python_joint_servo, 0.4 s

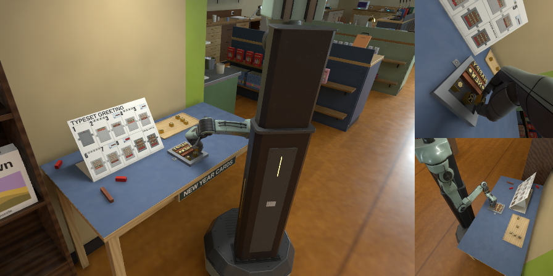R joints -112 -5 111 -48 -108 49, 107 343 56, 30 -29 -91, 77 64 5, 8, tips 20 38 148, 21 77 150, 8 54 76, -13 52 68. Torso joints 721. Base. Camera -1082 460 835, 85 -12 -51, -11 -99 4
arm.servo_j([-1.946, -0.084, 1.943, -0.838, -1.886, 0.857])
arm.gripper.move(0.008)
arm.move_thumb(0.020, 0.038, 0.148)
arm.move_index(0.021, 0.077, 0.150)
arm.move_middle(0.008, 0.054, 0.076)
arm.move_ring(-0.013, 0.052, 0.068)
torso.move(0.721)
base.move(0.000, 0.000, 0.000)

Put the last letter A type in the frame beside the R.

arm.servo_j([-1.951, -0.089, 1.916, -0.822, -1.861, 0.884])
arm.gripper.move(0.000)
arm.move_thumb(0.021, 0.051, 0.145)
arm.move_index(0.022, 0.065, 0.146)
arm.move_middle(0.008, 0.053, 0.077)
arm.move_ring(-0.013, 0.051, 0.068)
